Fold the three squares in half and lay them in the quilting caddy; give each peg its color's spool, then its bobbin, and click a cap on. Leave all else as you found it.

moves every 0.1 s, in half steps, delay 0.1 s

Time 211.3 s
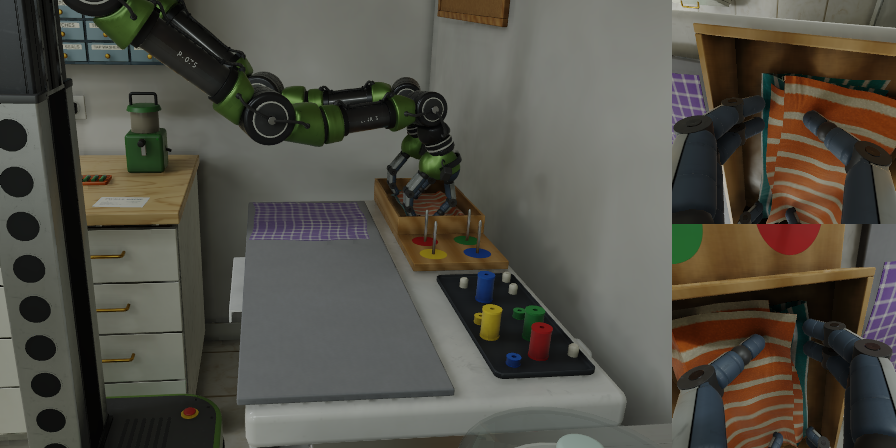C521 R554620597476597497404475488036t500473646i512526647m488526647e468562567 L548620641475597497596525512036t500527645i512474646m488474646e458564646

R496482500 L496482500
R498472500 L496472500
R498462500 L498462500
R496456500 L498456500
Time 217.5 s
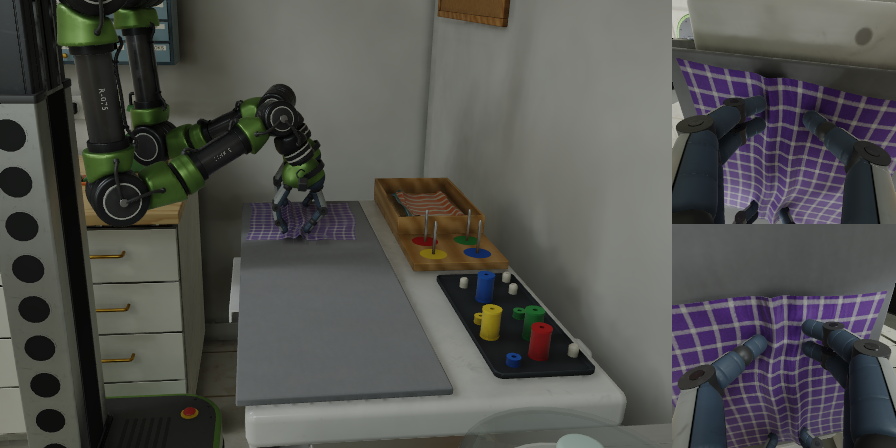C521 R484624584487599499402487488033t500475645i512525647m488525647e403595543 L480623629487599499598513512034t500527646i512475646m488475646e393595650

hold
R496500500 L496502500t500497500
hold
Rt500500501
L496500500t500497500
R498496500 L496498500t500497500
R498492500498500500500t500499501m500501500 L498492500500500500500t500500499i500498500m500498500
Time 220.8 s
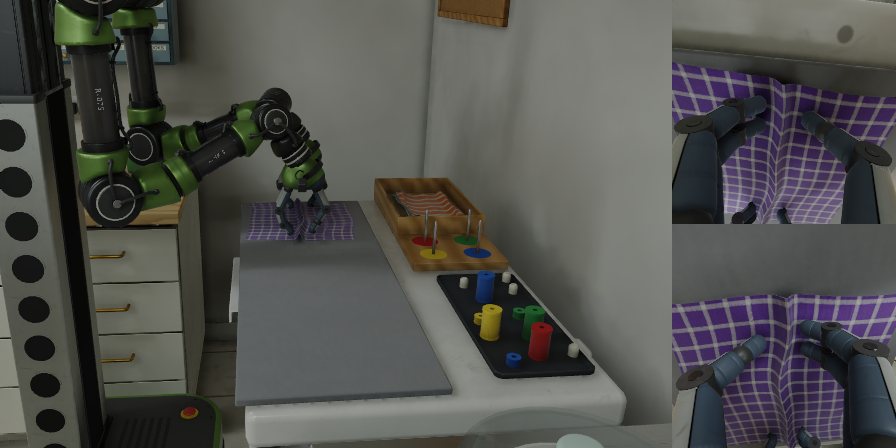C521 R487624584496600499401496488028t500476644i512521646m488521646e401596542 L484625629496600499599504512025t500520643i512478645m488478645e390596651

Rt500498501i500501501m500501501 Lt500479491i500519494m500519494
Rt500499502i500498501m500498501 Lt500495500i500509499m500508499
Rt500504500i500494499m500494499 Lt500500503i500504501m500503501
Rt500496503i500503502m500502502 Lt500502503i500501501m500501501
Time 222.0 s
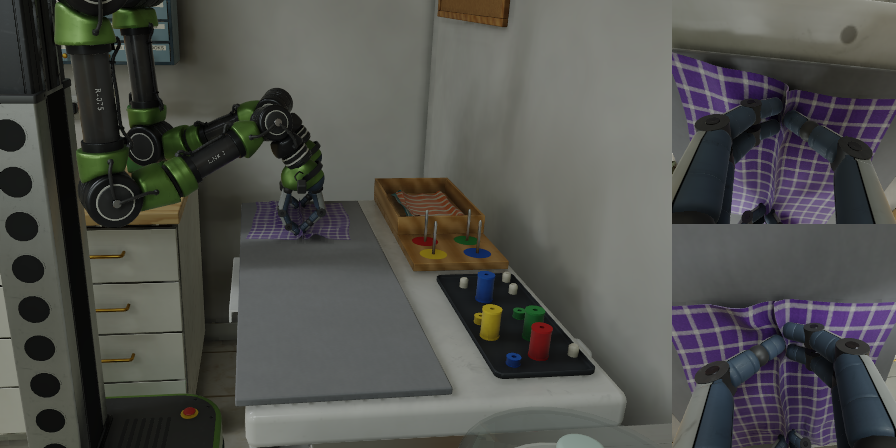C521 R486625584495600499401495488000t500493641i512507644m488508644e400596542 L484625629494600499599506512000t500505641i512492644m488493644e391596651

Rt500524485i500480489 Lt500477485i500521489m500520490
R498500500498500502500
hold
hold
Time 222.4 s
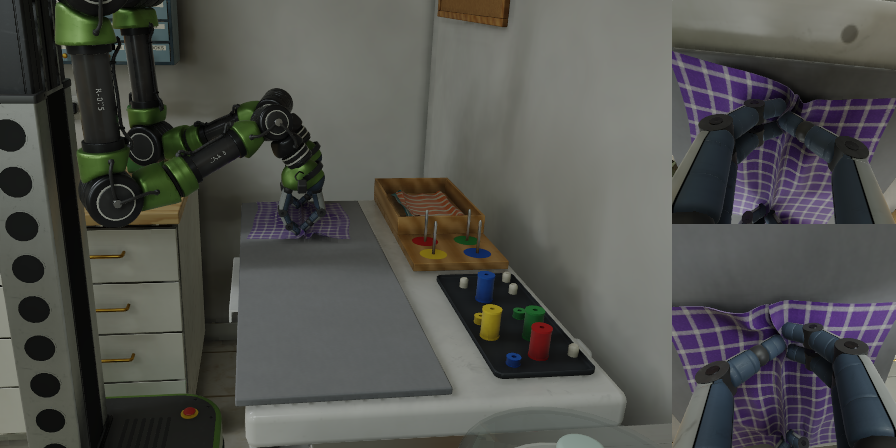C521 R486625584494600499401494488000t500493641i512506644m488507644e401596542 L483625629494600499599506512000t500504641i512494644m488494643e391596651

R498500500500500500500m500480489
hold
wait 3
R498494498 L498494500
R498486498 L498486500
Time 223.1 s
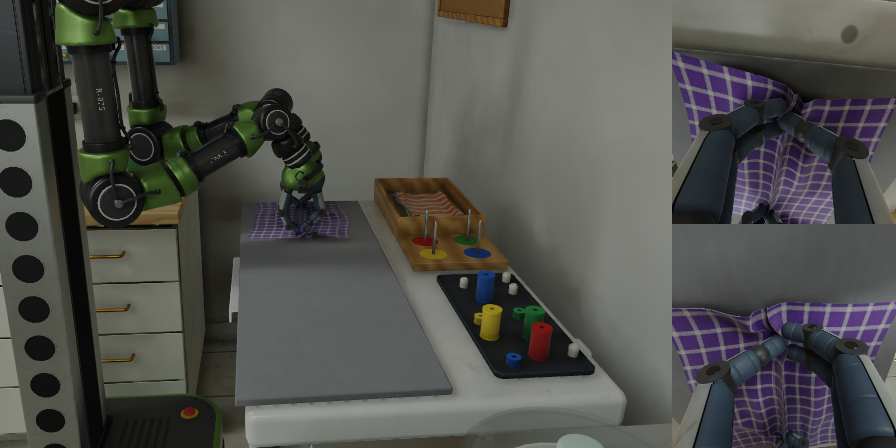C521 R486625584494600499401494488000t500493641i512506644m488507644e401596542 L483625629494600499599506512000t500504641i512494644m488494644e391595651

R498478500500500498500 L498478500
R498470500 L498470500
R498464500 L498466500
R500460500500500498500 L500460502500500498500
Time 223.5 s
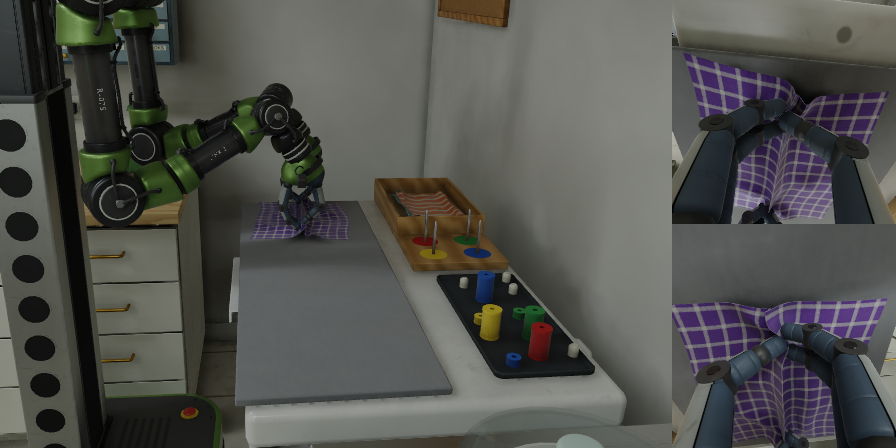C521 R486621584495600499401495488000t500494641i512506644m488507644e402596543 L483621629495600499599505512000t500504641i512494644m488494643e392595650

R502456500 L500456502
R502454500500500498500 L502454502
R502450500500500498500 L502450502500500498500
R504448502 L504448502
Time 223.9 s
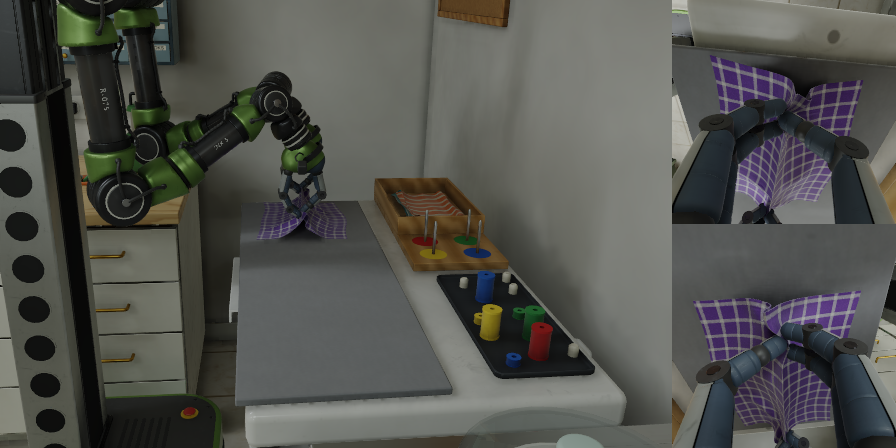C521 R487614585496600499401496488000t500494641i512506644m488507644e404595544 L484614629496600499599504512000t500504641i512494644m488494644e394595650

R508446504500500498500 L506446504500500498500
R514446505500500496500 L510446507500500498500
R518446507 L514446509
R522446507 L517446511500500498500
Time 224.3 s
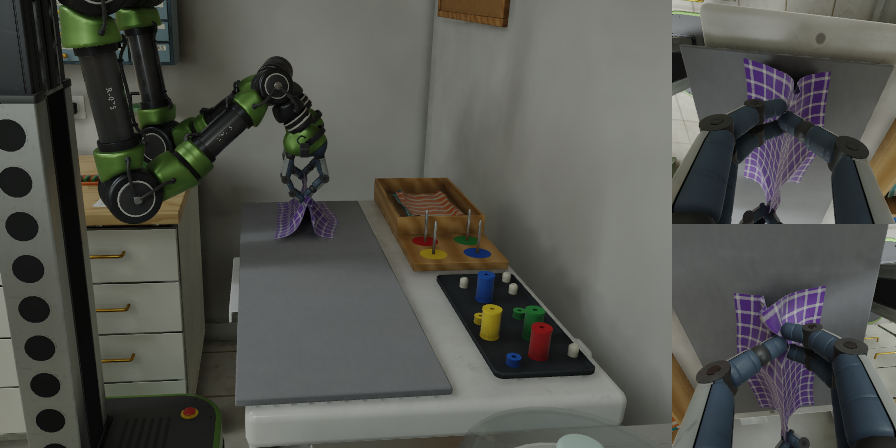C521 R488606585497600499401497488000t500494641i512506644m488507644e408595546 L485606630497600499599503512000t500504640i512494644m488494644e398595649

R526448509502500498500 L521448513500500496500
R529450512 L525450513
R531452512500500498500 L525452515
R533454514500500498500 L527454515502500498500
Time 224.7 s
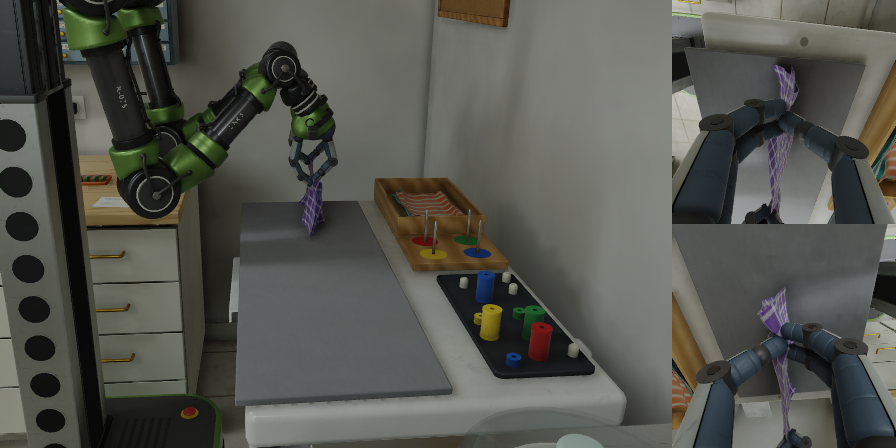C521 R493597587499600500401499488000t500494641i512506644m488507644e416594551 L489597632499600499599501512000t500504640i512494644m488494644e405594647

R531460512 L525460515
R527464511500500498500 L523464513
R522470507 L518470509
R516476505500500498500 L512476507
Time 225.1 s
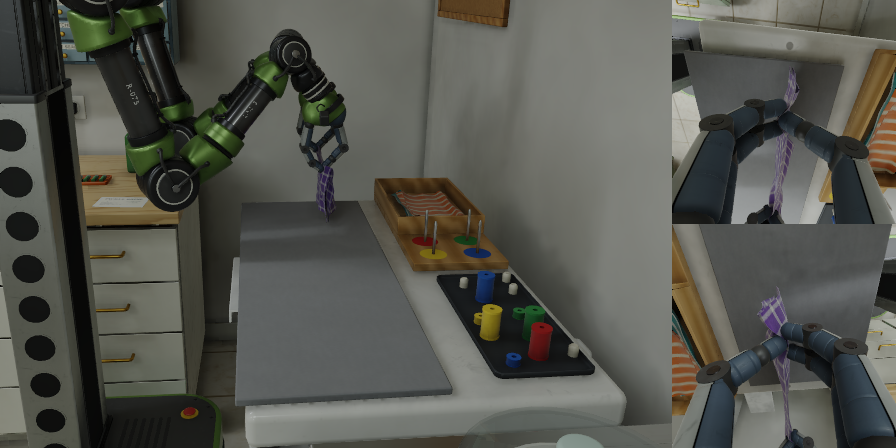C521 R498590589499600500401499488000t500494641i512506644m488507644e424592555 L494591635499600500599501512000t500504640i512494644m488494644e413592646

R508484502 L504484504
hold
hold
hold
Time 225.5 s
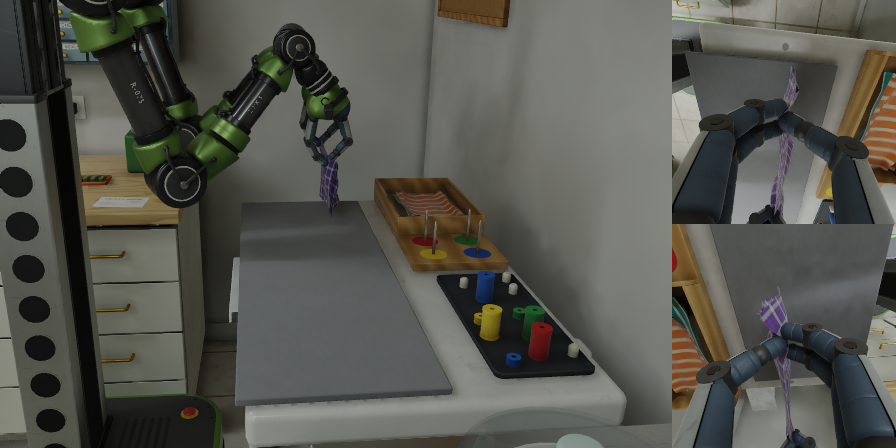C521 R500588590500600500401500488000t500494641i512506644m488507644e427590557 L495588635499600500599501512000t500504640i512494644m488494644e416591646

hold
hold
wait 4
R504500498 L506500502500500498500
R512500501500500498500 L512500503
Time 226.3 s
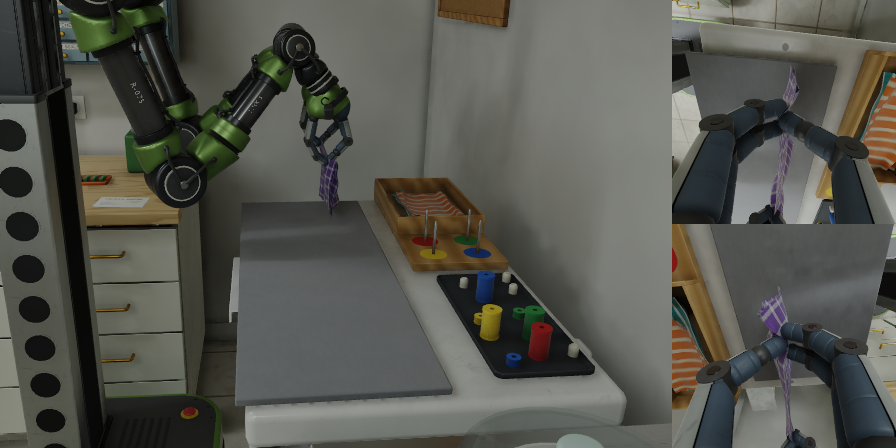C521 R500588590500600500401500488000t500494641i512506644m488507644e427590557 L495588635499600500599501512000t500504640i512494644m488494644e416591646

R520500501 L522500505
R526502501500500496500 L526502505500500496500
R532502502 L532502506
R536502502500500496500 L534502506500500496500
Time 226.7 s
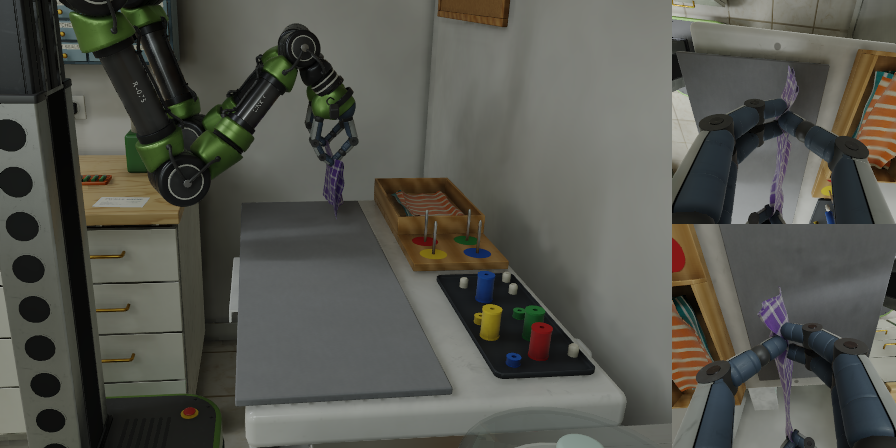C521 R504588591501600500401501488000t500494641i512506644m488507644e429590557 L499588636501600500599499512000t500504640i512494644m488494644e418590646

R540502504500500496500 L540502506500500496500
R544504504500500494500 L544504506500500494500
R548506505500500494500 L548506507
R552506505500500494500 L552506509500498494500
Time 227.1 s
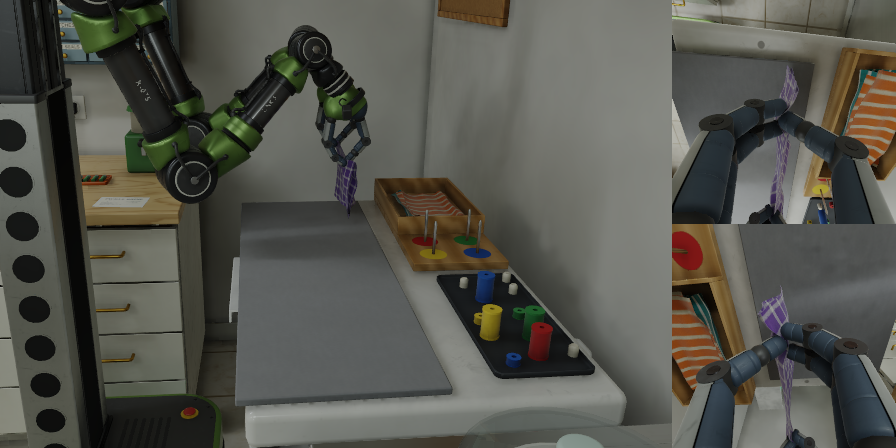C521 R511588592503600500401503488000t500494641i512506644m488507644e432589558 L506589637503600500599497512000t500504640i512494644m488494644e421589646

R556506505500500494500 L554506509500498494500
R558508505500500494500 L556508507500500494500
R558512505502500494500 L558510507500500492500
R560512505502500492500 L560512507
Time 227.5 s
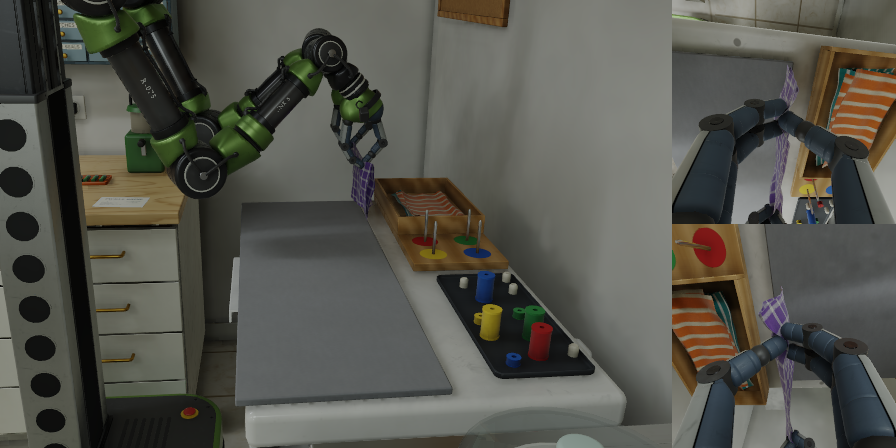C521 R520590593506600500401506487000t500494641i512506644m488507644e436587560 L515590638506600500599494512000t500504640i512494644m488494644e426587646

R562516505 L562514509502500492500
R564516505500500492500 L564516509502500492500
R564518503500500492500 L564518507502500492500
R564520503500500492500 L564520507500500492500
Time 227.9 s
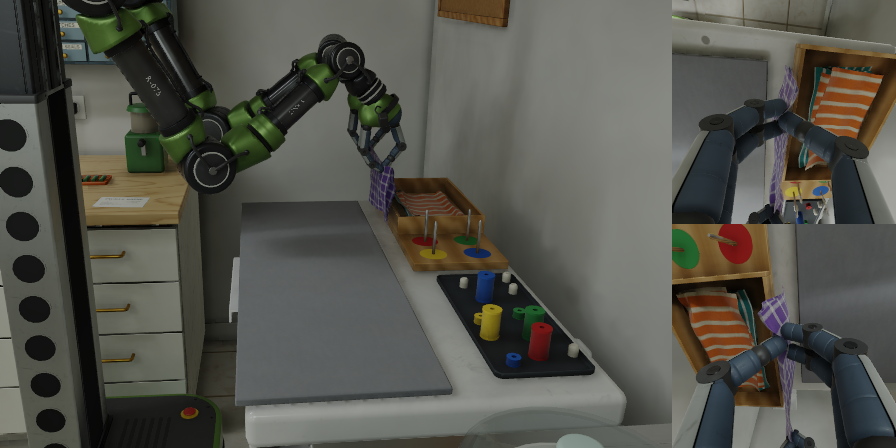C521 R531592594509600501401509487000t500494641i512506644m488507644e441584561 L526592639509600501599491512000t500504640i512494644m488494644e430585646

R562522503500502492500 L562522507500500492500
R562524505500502492500 L562524507500500492500
R560526505502500492500 L560528507500500492500
R560530505502500492500 L560530509500500492500
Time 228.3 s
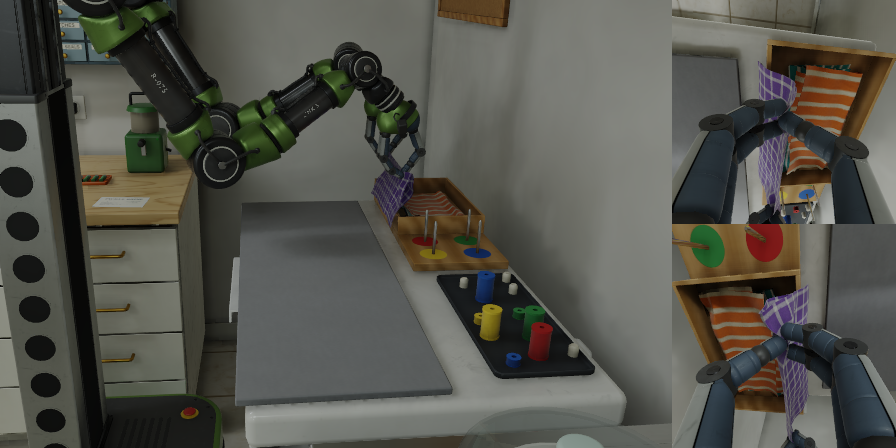C521 R542596595513599501402513488000t500494641i512506644m488507644e445582562 L537596640513599502598487512000t500504640i512494644m488494644e435583646

R558532505 L558532509500500492500
R556534503500500492500 L556532507500500492500
R552534503500500492500 L552534507
R550536503500500492500 L548536507500500494500
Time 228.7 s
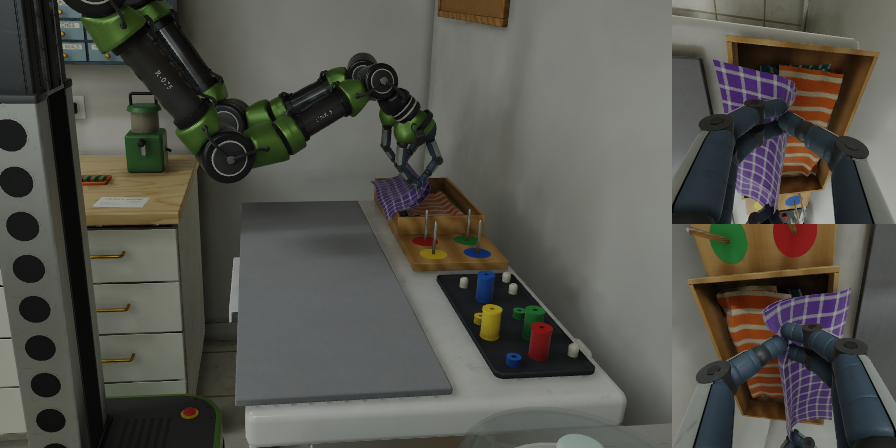C521 R552601597516599502402517488000t500494641i512506644m488507644e450579562 L547601642517599502598483512000t500504640i512494644m488494644e439580646

R544538502500500494500 L544536506500500494500
R542538502500500494500 L542538504500500492500
R536538502500500494500 L536538504
R532538502502500494500 L532538504500500494500
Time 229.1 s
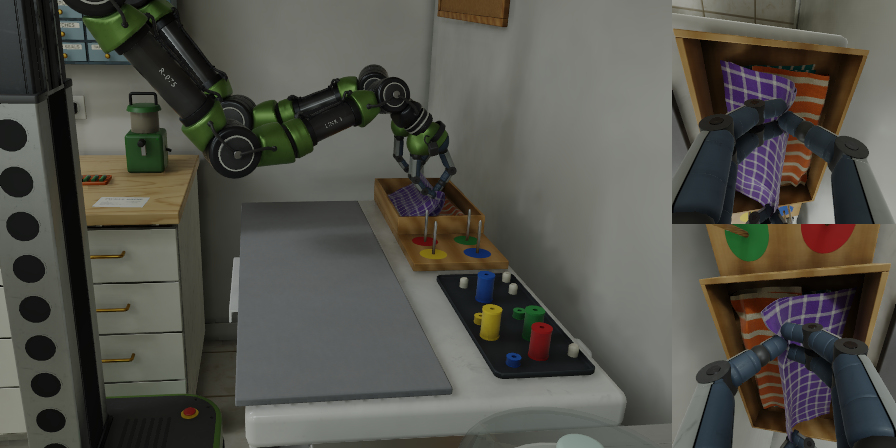C521 R560607598519598502403520488000t500494641i512506644m488507644e453577563 L555607643520598502597480512000t500503640i512494644m488494644e443578647

R528536502502500494500 L528536504500500494500
R524536499500500494500 L522536503
R520534499 L518534503500498494500
R516532499500500496500 L516530503
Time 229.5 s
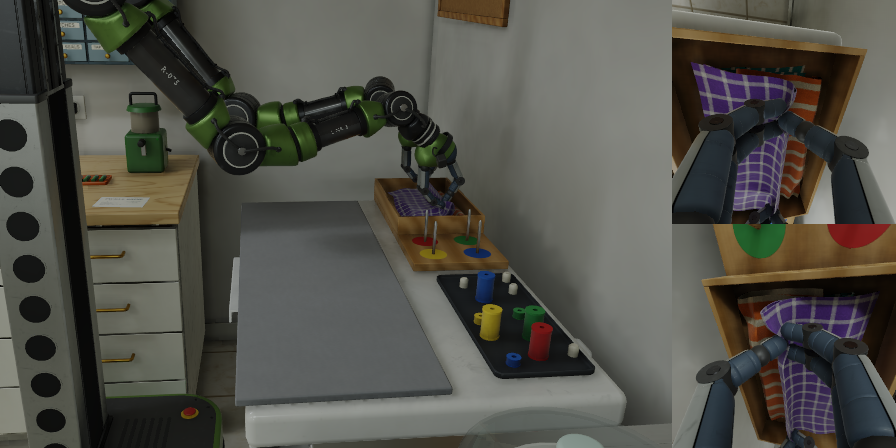C521 R565613598522597503403522488000t500494641i512506644m488507644e455575563 L560613643522597502597478512000t500503640i512494644m488494644e445576647

R512526499 L514526503
R508522498 L510520503502500496500
R506514498 L504514502
R502508498500500498500
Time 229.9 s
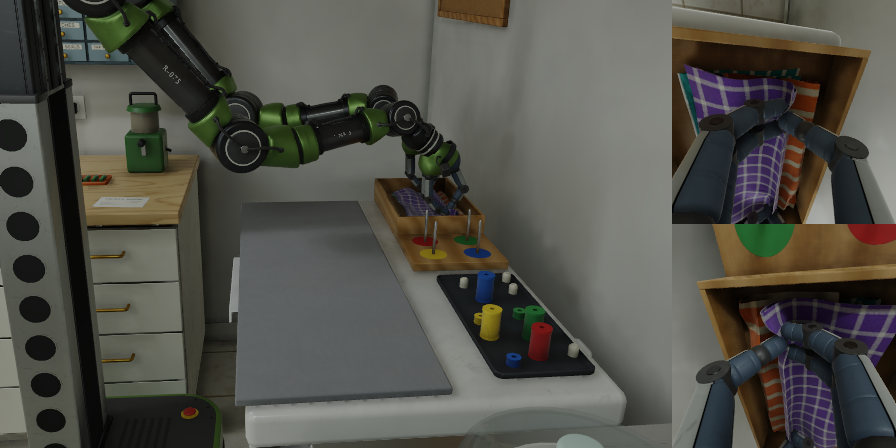C521 R567617598523597503404523488000t500494641i512506644m488507644e456574563 L563617643524597503596476512000t500503640i512494644m488494644e446576647

R498502498 L498504502500500500500
hold
hold
hold
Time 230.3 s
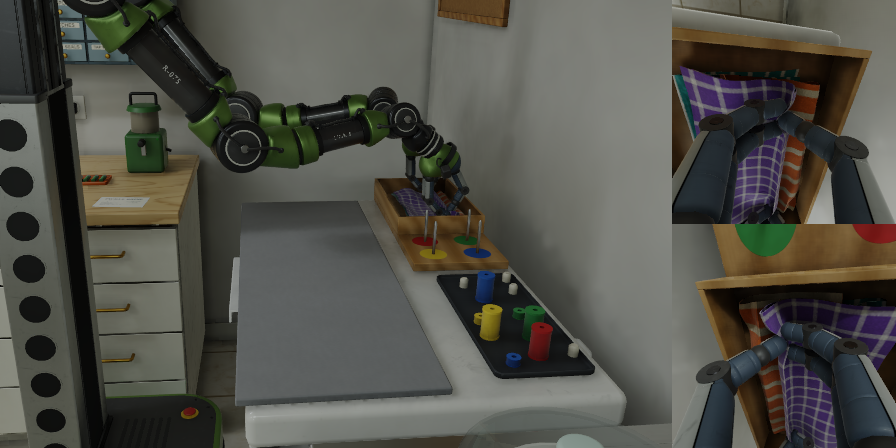C521 R568618598524597503404524488000t500494641i512506644m488507644e456574563 L563618644524597503596475512000t500503640i512494644m488494644e446576647

R498500498t500520488i500483491m500481491 L498500500t500481488i500518491m500517491
R500500498t500509496i500493497m500492497 Lt500493497i500507497m500507497
R502500498t500495503i500505502m500504501 L502500500t500507504i500495502m500495502
R504500498t500488504i500511503m500509502 L504500502t500514505i500490503m500490503
R506500498t500486505i500513503m500510502 L506500502t500516505i500488503m500488503
R508496500t500490503i500509502 L508496500t500511503i500492502m500492502
